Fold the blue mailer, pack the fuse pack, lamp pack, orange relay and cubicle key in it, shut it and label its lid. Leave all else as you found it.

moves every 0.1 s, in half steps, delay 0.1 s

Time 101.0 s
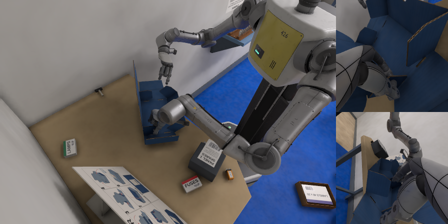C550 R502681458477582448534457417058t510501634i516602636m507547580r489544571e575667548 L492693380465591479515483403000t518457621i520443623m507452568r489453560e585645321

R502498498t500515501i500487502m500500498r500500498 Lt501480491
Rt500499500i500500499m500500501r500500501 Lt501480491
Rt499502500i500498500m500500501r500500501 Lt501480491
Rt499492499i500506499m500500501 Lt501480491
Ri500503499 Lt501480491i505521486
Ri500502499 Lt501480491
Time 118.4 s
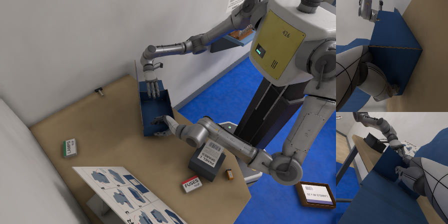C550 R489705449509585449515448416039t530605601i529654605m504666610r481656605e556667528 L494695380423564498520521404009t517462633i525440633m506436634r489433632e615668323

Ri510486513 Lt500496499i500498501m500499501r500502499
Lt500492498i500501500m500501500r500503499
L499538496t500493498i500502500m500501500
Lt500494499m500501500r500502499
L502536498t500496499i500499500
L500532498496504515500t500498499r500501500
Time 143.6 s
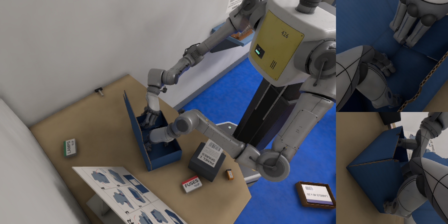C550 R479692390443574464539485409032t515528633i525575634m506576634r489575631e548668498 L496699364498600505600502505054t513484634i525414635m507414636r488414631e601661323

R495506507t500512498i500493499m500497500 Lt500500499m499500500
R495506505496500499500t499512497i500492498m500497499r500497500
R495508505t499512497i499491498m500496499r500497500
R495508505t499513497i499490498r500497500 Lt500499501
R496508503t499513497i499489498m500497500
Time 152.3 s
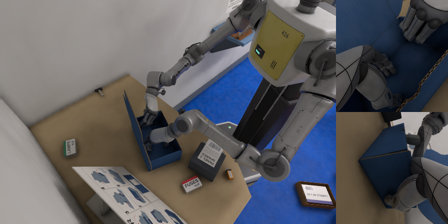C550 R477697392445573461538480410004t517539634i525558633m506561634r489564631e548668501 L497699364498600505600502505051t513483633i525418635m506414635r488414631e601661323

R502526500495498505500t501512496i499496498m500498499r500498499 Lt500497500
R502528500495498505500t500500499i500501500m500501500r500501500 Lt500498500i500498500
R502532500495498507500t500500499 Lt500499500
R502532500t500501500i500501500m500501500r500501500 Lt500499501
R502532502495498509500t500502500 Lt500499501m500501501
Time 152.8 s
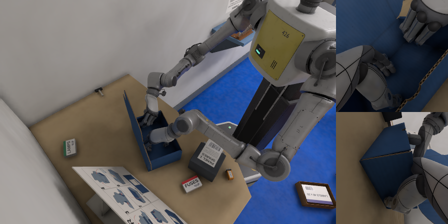C550 R477697392444572460537480409009t516536634i525559633m506562634r489565631e549669501 L497699364498600505600502505052t513483633i525416635m506414635r488414631e601661323

R500532502m500499500 Li500499501
R500534502m500499500
R500534502496500513500t501504499
Lt500500501
Rt501505499
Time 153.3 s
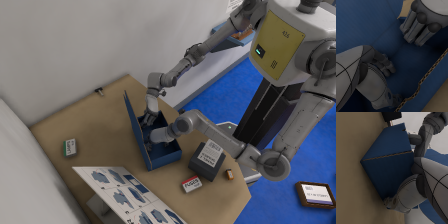C550 R477698392444573460537479409009t516535634i525559633m506562634r489565631e549669501 L497699364498600505600502505053t513483634i525415636m506415635r488414631e601661323

R500528502497498508500
R500520502499496506500t501506498
R498516502497496507500
Rt501506498 Lm500499500
Rt501507498
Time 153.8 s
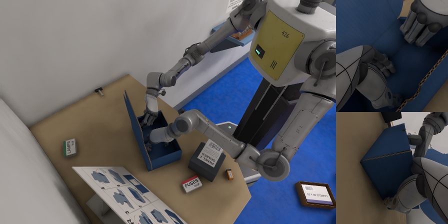C550 R478698392446574461537479410009t516535634i525559633m506562634r489565631e548668501 L496699364498600505600502505053t513484634i525415636m506415635r488414631e601661323

hold
Rt501506498i500502500m500502500r500502500
R498506502499498504500t501503498i501504500m500504500r500504500
R498494502500496500500t501505498i500501500m500502500r500501500
R498478500504496499500t500500499i500505501m500504501r500503500e490490498
R498460498508496499500r500502500
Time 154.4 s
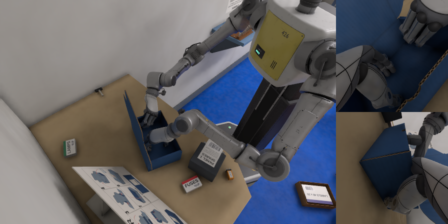C550 R478697392446575461538480409011t516536633i525562633m506564634r489568631e547668501 L496699364498600505600501505053t513484634i525415636m506415635r488414631e601661323

R501444496517496493500t499494500i500509501m500507501r500505500
R504436497525496488500t499496501i500504501m500503501r500502500
R508428497529496478500t499493502i500506501m500505501r500504500 L504502499
R514426498530496471500t498492501i500507500m500507500r500506500 L504478497
R512444498521498477500i500507500m500507500 L501450496e493482483
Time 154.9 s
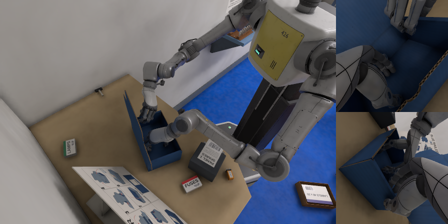C550 R478684392455585473539492408024t515531634i525570635m506571635r489572631e537658498 L497699364499600505600501505052t513483634i525415636m506415635r488414631e601661323

R510472501t499496500 L503430495t500501500i500499500e487472480
L504446499e488478488
L504476501
hold
hold
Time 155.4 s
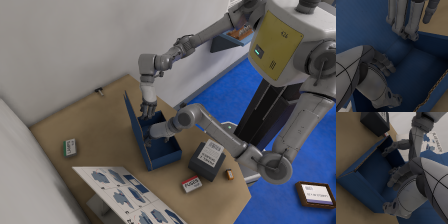C550 R480677392464591481540496408037t514524634i525577635m506578635r489578631e532652495 L497688363497600505600503506054t513484634i525414636m506414635r488414631e600657320

hold
hold
hold
R505498503
hold
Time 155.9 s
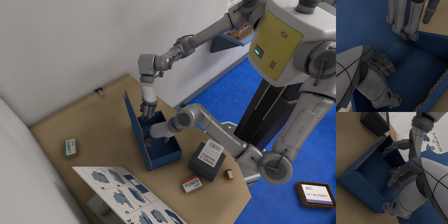C550 R480677392464591481540496408037t514524634i525577635m506578635r489578631e532652495 L497688363497600505600503505054t513484634i525414636m506414635r488414631e600657320

R502498502
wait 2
R501470510500506498500 L500466502
R501444520497516496500t500498500i500501500m500501500r500502500 L504430497t500499500i500501500r500501500
R503450546493538495500e514518528 L515406480m500501500
R502474570490560489500i500502500m500501500e540548541 L532408457500504500500t500498500i500502500m500502500r500502500
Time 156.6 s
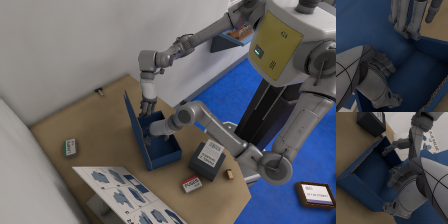C550 R480671394464592482535495406038t514524634i525577635m506578635r489578631e531651496 L497682363497600505600503506054t513484634i525414636m506414635r488414631e598654318

R502488583488572488500t500499500m500502500r500501500e554560540 L551434424500508500500t500497499m500501500
R496492580488574488500t500498500i500502500r500501500e554556526 L568468397498510498500t501492499i500505499m500502500r500503500
R480496570488576488500t500498500i500502500m500503500r500502500 L576490384498510498500t500498500i500503500m500503500
R460500558488576488500m500501500 L578494385498510498500t500496500i500503500m500502500r500503500
R438504548488576488500t499497500i500503500m500503500r500504500 L588496396500510498500t500501500i500501500r500501500
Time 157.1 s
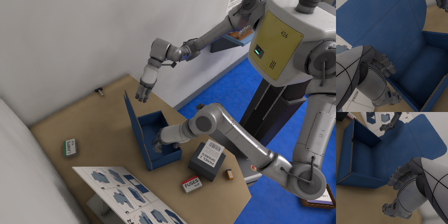C550 R479667413467594493475484404043t514521634i525580635m506581635r489581631e543664504 L510668342497600504600503499044t514478634i525419635m506417635r488417631e613644302

R421508538488576486500t500498500i500502500m500501500r500502500 L602500408498512498500t500499500i500502500m500503500r500503500
R412508531488576488500t499496500i500504500m500504500r500504500 L617504428498514498500t500497500i500503500m500502500
R407510530490576487500t500499500i500501500m500501500r500501500 L625508445498514498500t500500501i500501500m500501500r500501500
R407508528490576489500t499496500i500504500m500504500r500504500 L631510454498514498500t500501500i500501500r500501500
R407508528490576489500t500499500i500501500m500501500r500501500e468464434 L630512461497514496500t500495499i500504499m500502500r500502500
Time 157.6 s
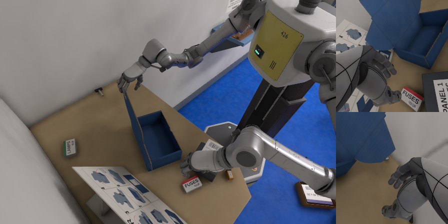C550 R459669423478598501419483444051t513518634i525584635m506584635r488585631e545666491 L537669320498600503599502488040t514476634i525422636m506420635r488420631e647630290

R411508527490574489500t499496500i500504500m500504500r500504500e459452443 L624512463497514496500t500498500i500501500m500501500
R417508528490568489500t500499500i500501500m500501500r500501500e452440461 L612510467497514496500
R431506522491556493500t499496500i500504500m500504500r500504500e457440466 L593508474498512498500t500497500i500502500m500501500r500501500
R446504520493544497500t499496500i500504500m500504500r500504500 L570506482500508498500t500501500i500501500m500502500
R471504512498524498500r500503500 L541504490t500501500i500499500
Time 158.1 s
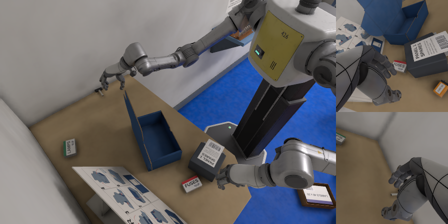C550 R438671430491600501400491502058t513514634i525588635m506588635r488589631e534653479 L566671310499600500597501476036t514474634i525424635m506421635r488422631e677608290

Li500499500
Li500499500
hold
B500499501
B503495506
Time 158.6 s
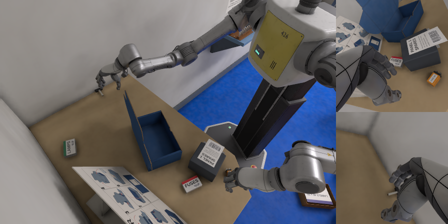C550 R434672431492600501401492513064t512511634i525591635m506591635r488592631e533650476 L571672308500600501597500474036t514475634i525423635m506423635r488423631e681604291

B509486516
B517475528
R495502505 B524466540
B530458549
B535452557
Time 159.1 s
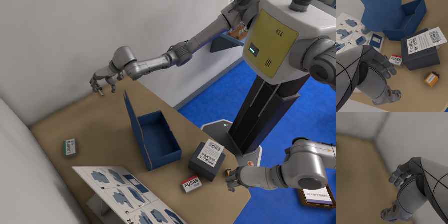C550 R427672422491600501401491505064t512511634i525591635m506591635r488592631e522650474 L573672310500600501598500481036t514475634i525423635m506423635r488423631e683604300

B538448562
B539446565
B539446565
B538448563
B536451558
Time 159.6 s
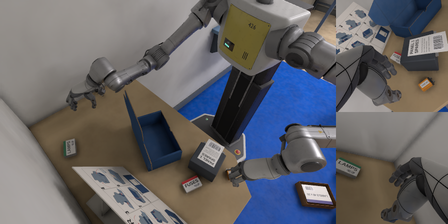C550 R409672393492600499402492483064t512511634i525591635m506591635r488592631e491650465 L577672316500600501600500504036t514475634i525423635m506423635r488423631e687604331

B532456552
B526464543
B519473533
B512482521
B505492509
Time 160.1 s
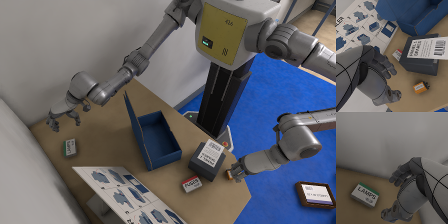C550 R400672367492600497406492466064t512511634i525591635m506591635r488592631e468650452 L578672321500600501598500521036t514475634i525423635m506423635r488423631e685604355

R505496503
hold
hold
hold
hold
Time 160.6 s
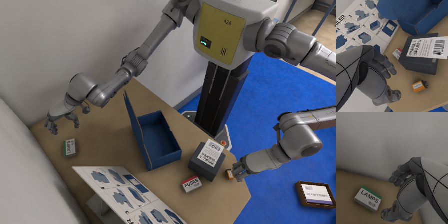C550 R400672365492600497407491465064t512511634i525591635m506591635r488592631e466650451 L579672321500600501597500523036t514475634i525423635m506423635r488423631e684604357

hold
hold
hold
R492520485501500494500 L500522514509506507500
R483544466504502489500 L496546527516510514500
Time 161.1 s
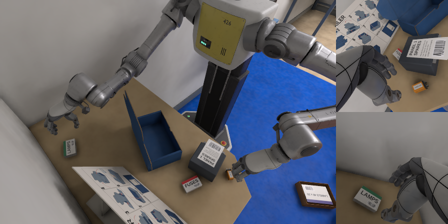C550 R400672365492600497407491465064t512511634i525591635m506591635r488592631e466650451 L579672321500600501597500523036t514475634i525423635m506423635r488423631e684604357

R480564462504502489500 L494568527516510514500
R488574471503500492500 L493576523512508510500
R494580487 L495578521507504505500
R498578498 L492572517
R501566504 L494558513
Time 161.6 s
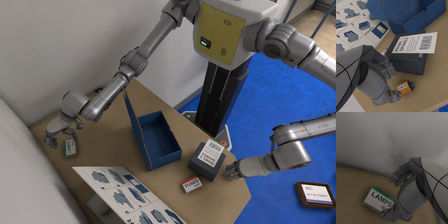C550 R397689357500600501406500465065t512511634i525591635m506591635r488592631e468642441 L577689327491599513599507516036t514475634i525423635m506423635r488423631e683615358

R501548504 L497542508
R503524504 L499520506
L501506504
L500498502
Rt500502500i500498500m500498500r500498500 Lt500498500i500501500m500501500r500502500
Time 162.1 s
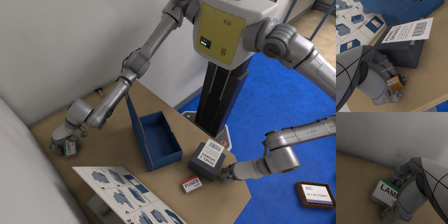C550 R397700357500600500406500465065t512511634i525591635m506591635r488592631e470643440 L576699329491599513599507516036t514475634i525423635m506423635r488423631e681624360

R501498504t501506500i500494500m500495500r500495500 Lt501495500i500505500m500505500r500505500
Rt501509500i500491500m500492500r500491500 Lt501491500i500508500m500508500r500508500
Rt502510500i500490500m500490500r500490500 Lt502490500i500510500m500510500r500510500
Rt500501500i500500501m500497500r500495500 Li500508500r500505500
Rt500503499i500499500r500496500 Lt500497499i500502500m500501500r500504500
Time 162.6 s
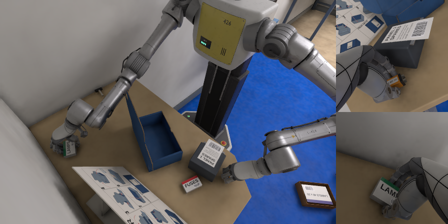C550 R396700357500600500406500465048t513519634i525583635m506583635r488583631e470643440 L576699328491599513598507516020t516467634i525431635m506431635r488431631e681624360

Rt500509498i499496499m500500499r500499500 Lt501492497i499503498r500502500
Rt501511498i499494499m500498499r500498500 Lt501489496i499504498m500501498
Rt500509499 Lt501490497m500503498
Rt500510499i500493499m500496500 Lt500491497i499507498m500505498r500502500
Rt500510499r500497499 Lt500491498
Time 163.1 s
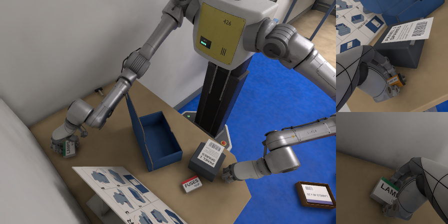C550 R396700357500600500406500465046t514520634i525582635m506583635r488582631e470643440 L576699328491599513598507516017t516465633i525432635m506431635r489435631e681624360

Rt500511498 Lt500491498
R501496504t500511498 Lt500491497m500504499
R501490504t500511498 L500490502t500490497
R501480504t500511498 L502480502t500490497
R501464504t500511498 L504464499t500490498
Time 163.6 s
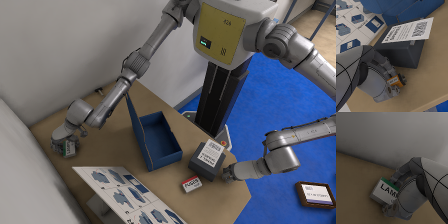C550 R396699357500600500406500465046t514520634i525581635m507582635r488581631e470643440 L576699328491599513598507516017t516465634i525433635m506432635r489437631e682624360

R501450504t500511498 L506450497t500490498
R501434504t500511498 L505432493t500490498
R501422504t500511498 L507420491t500490497
R501414504t500511498 L509414493t500490497e507428491
R502418502t500511498 L507420495t500490497
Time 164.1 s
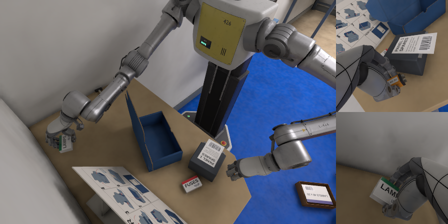C550 R396685357500600500406499465046t514520634i525581635m507582635r488581631e468642441 L577685326491599512598507516017t516465634i525433635m506432635r489437631e683610357

R502446502t500511498 L504448497t500490497
Rt500511499 L502480500t500490497
R501498504t500511499 Lt500490497
Rt500511498 Lt500490497
Rt500511498 Lt500490497
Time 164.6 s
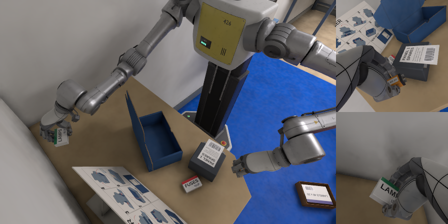C550 R397674357500600500406500465046t514520634i525581635m507581635r488581631e466640441 L578674325491599512598507516017t516465634i525433635m506432635r489437631e684601357

Rt500511498 Lt500490497
Rt500511498 Lt500490497
Rt500511498r501498500 L501496504t500490497
Rt500511498m500497499 Lt500490497
Rt500511499 Lt500490497
Rt500511499r500498500 Lt500490497
Rt500511498 Lt500490497
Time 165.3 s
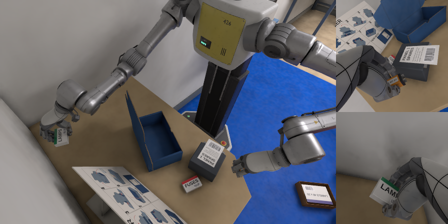C550 R397674357500600500406500465046t514520634i525581635m507581635r489581631e466640441 L578674325491599513598507516017t516465634i525433635m506432635r489437631e684601357

Rt500511498 Lt499490497
Rt500511498 Lt499490497 B499503497
Rt500511498 Lt499490497i500506499 B495510490
Rt500511498 Lt499490497 B489521479
Rt500511498 Lt499490497 B483533469
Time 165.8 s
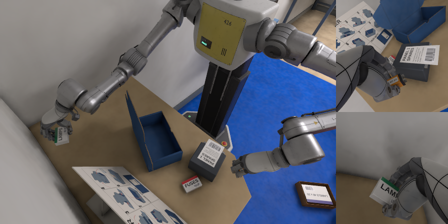C550 R396675360500600500406500467046t514520634i525581635m507581635r489581631e467640442 L578674325492599513599507514017t516465634i525433635m506432635r489437631e685601355

Rt500511498 L508498503t499490497 B479543459
Rt500511498 Lt499490497 B475551452
Rt500511499 Lt499490497 B473557446
Rt500511499 Lt499490497 B472560443
Rt500511499 Lt499490497 B472561442
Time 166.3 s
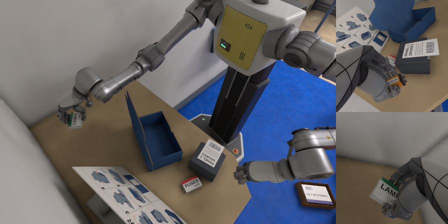C550 R407674382500600500401500483046t514520634i525581635m507581635r489581631e487640450 L580674317493599514600507498017t516465634i525433636m506432635r489437631e689601332

R498500502t500511498 Lt499490497 B472559444
Rt500511498 Lt499490497 B475554449
Rt500511498 Lt499490497 B478547455
Rt500511498 Lt499490497 B481538463
Rt500511498 Lt499490497 B486528473
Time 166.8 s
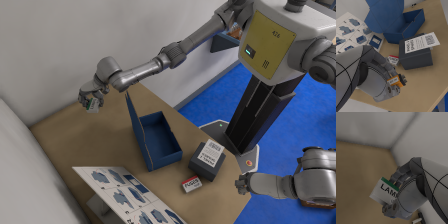C550 R421674403500600500400500501046t514520634i525581635m507581635r489581631e514640456 L579674307496599515598507479017t516465634i525433636m506432635r489437631e689601301

Rt500511498 Lt499490497 B492517484
Rt500511498 Lt499490497
Rt500511498r500497499 Lt499490497
Rt500511498 Lt499490497
Rt500511498 Lt499490497
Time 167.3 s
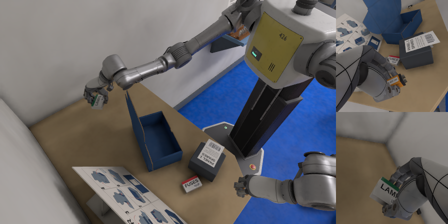C550 R424675408500600500400500505046t514520634i525581635m507581635r489581631e521640457 L578674306497599515597507475017t516465634i525433636m506432635r489437631e688601293

Rt500511499r500498500 Lt499490497
Rt500511499 Lt499490497
Rt500511499 Lt499490497i499506498
Rt500512498 Lt499490497
Rt500512498 Lt499490497
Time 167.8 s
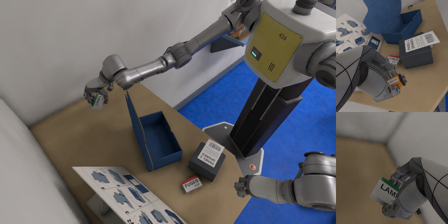C550 R424674407500600500400500505046t514520634i525581635m507581635r489581631e521640457 L579674306497599515597507475017t516465634i525433635m506432635r489437631e688601293

Rt500512498 Lt499490497
Rt500511498 L501496504t499490497
Rt500511498 L487482508500506500500t499490497
Rt500511498 L470464517500514500500t499490497
Rt500511498 L443464525500522500500t499490497e436526475
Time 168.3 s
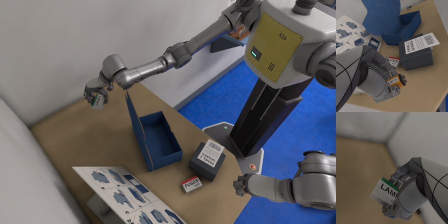C550 R424674408500600500400500505046t514520634i525581635m507581635r489581631e521640457 L576672307497599515596507473017t516466634i525433635m506432635r489437631e687601292

Rt500511498 L422478534500530500500t499490497e418590478
Rt500511498 L407488542500536500500t499490497e394618481
Rt500511498 L395490556500542502500t499490497
Rt500511499 L385490570500544502500t499490497
Rt500511499 L385492586500538502500t499490497
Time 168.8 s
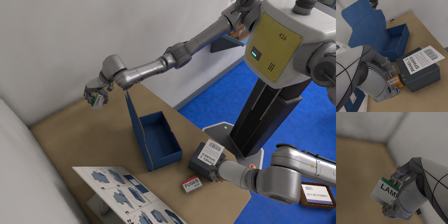C550 R424674407500600500400500505046t514520634i525581635m507581635r489581631e521640457 L554668317502599516583507445017t516466634i525433635m506432635r489437631e664619287

Rt500511499 L393498597498532502500t499490497
Rt500512498 L400502602498526502500t499490497
Rt500512498 L404504605500524502500t499490497
Rt500512498 L406504605500524502500t499490497
Rt500511498 L404506605500524502500t499490497
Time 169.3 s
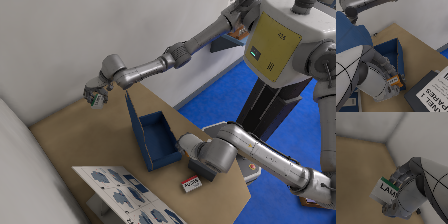C550 R424674408500600500400500505046t514520634i525581635m507581635r489581631e521640457 L527669342507599514565506424017t516466634i525433635m506432635r489437631e625633292

Rt500511498 L404508605500524502500t499490497
Rt500511498 L410518600500522502500t499490497
Rt500511498 L423548584501518504500t499490497
Rt500511498 L445580563501512504500t499490497
Rt500511498 L473598534500506502500t499490497
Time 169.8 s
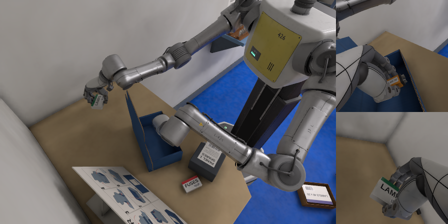C550 R424675408500600500400500505046t514520634i525581635m507581635r489581631e521640457 L504677367510599513548507413017t516466634i525433635m506432635r489437631e593639308

R508492503500498500500t500511498 L494596511t499490497
R521474505500492500500t500511498 L504578497t499490497
R540460510500480500500t500511499i500495500 L505556495t500493498i499504499m500502499
R576466519500462500500t500511499e514556565 L504528499t500498500i500501500m500501500
R609484528500446498500t500511498e529578589 Lt500501500i500499500m500499500
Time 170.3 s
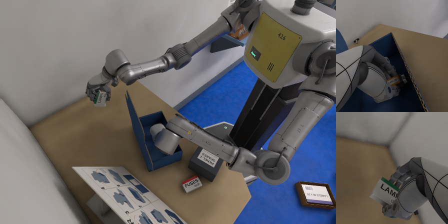C550 R429669409499600500400499496046t514520634i525581635m507581635r489581631e522643460 L502698369510599513547507412018t516466634i525433635m506432635r489437631e591647316

R628492532500436498500t500512498e536578596 Lr500499500
R632492531500432498500t500512498e534560596 L502488500i500499500m500499500r500498500
R634494531500432498500t500511498i499494499e534548592 L502460500t500501500i500499500m500499500r500498500
R631494527499432496500t500511498e532536580 L502426498t500503500i500497500m500496500r500496500
R623494510501430496500t500511498 L505394493t499504500i500496500r500496500
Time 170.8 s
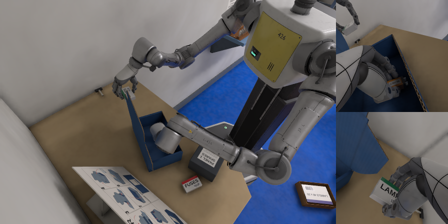C550 R462668416498600500418498442046t514520634i525581636m507581635r489581631e532662485 L502693369509599513547507412021t516468634i525431636m506430635r488435631e591647316

R603498485501428496500t500511498 L513384476r500493500
R575502444499426496500t500511498 L529400439498500502500r500493500
R550508412499426496500t500511498 L546432404496500503500
R534508390500426498500t500511498 L557462380496502503500r500498500
R527510385500426498500t500511498 L560482372496502501500
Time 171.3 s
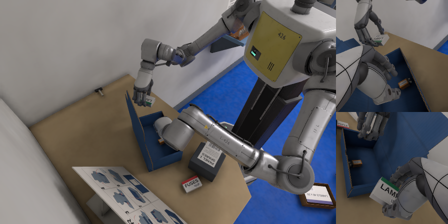C550 R482669404500600500469500405046t514520634i525581636m507581635r489581631e533663491 L509669355507599510547506412028t515471634i525427636m507427635r488426631e596636305

R525514385498426498500t499511498 L562490372496500501500
R524524391498430498500t499511498e472452407 L562490376494500503500t500502500i500498500m500499500r500499500
R522556414498444500500t499511498 L553492395494502503500m500498500r500498500
R517588439498462500500t499511498i500495499 L541498419m500499500r500499500
R508600473498482500500t499511498 L525502450496500501500t499504500i500496500m500496500r500496500
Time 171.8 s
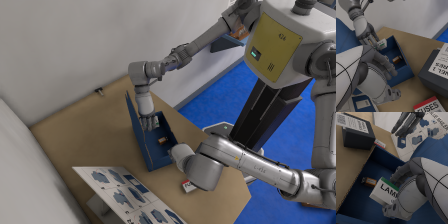C550 R488679378500600501526501404046t514520634i525581635m507581635r489581631e525652471 L523667324504600507546504411032t515473634i525426636m507425635r488425631e615629293

R503592493t499511498 L514502474494500503500t500502500i500498500m500499500r500499500
R501574504t499511498 L512504486t499504500i500496500m500496500r500496500
R502550502t499511499e506506499 L510504488496502501500t500501500i500499500m500499500r500499500
R502524502t499511499e498496502 L510504486496502501500t499504500i500496500m500496500r500496500
Rt499511498e498496500 L508506487496500503500t500501500i500499500m500499500r500499500
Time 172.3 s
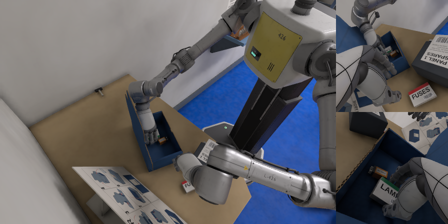C550 R488698375500600501531500405046t514520634i525581635m507581635r489581631e529656468 L526669317502600504545502411039t514477634i525422636m507422635r488421632e620628291

R501498504498500500500t499512498 L506508489496500503500t499504500i500496500m500496500r500496500
Rt499512498 L507514491496500503500t500501500i500499500m500499500r500499500
Rt499511498 L507524491496500503500t499504500i500496500m500496500r500496500
Rt499511498 L507538493496500503500t499507500i500494500m500494500r500494500
Rt499511498 L506548497t499507500i500493500m500493500r500493500
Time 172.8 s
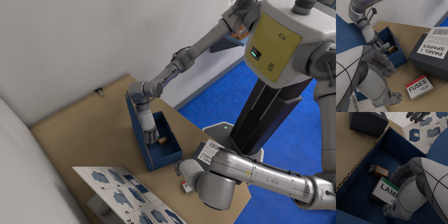C550 R488698376500600500531500405046t514520634i525581635m507581635r489581631e529656469 L528674313500600501545501411048t513481634i525417636m507417635r488417632e622629290

Rt499511498 L504550499
Rt499511498 L502532502
Rt499511498
Rt499511498
Rt499511498
